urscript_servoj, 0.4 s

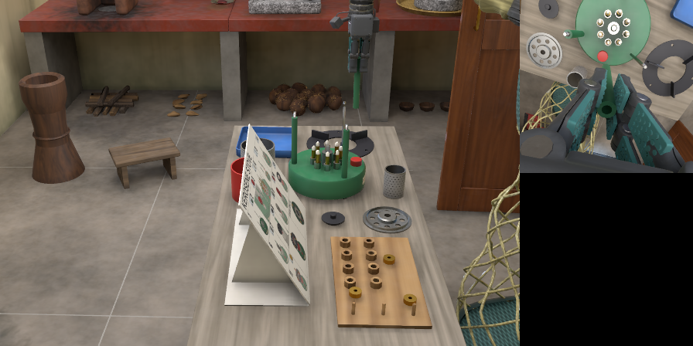R joints 110 60 80 126 102 89 -104, 582 -229 370, 0 1 -100, -18 -98 -1, 12. Torso joints 735. Camera 1159 1412 943, -16 -87 -47, -98 19 -2
servoj([1.9144, 1.0395, 1.3925, 2.1986, 1.7778, 1.5603, -1.8172])
rq_move(228)
set_torso([0.735])

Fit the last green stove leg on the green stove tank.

servoj([1.9120, 1.1619, 1.4054, 2.1589, 1.7720, 1.6162, -1.9687])
rq_move(255)
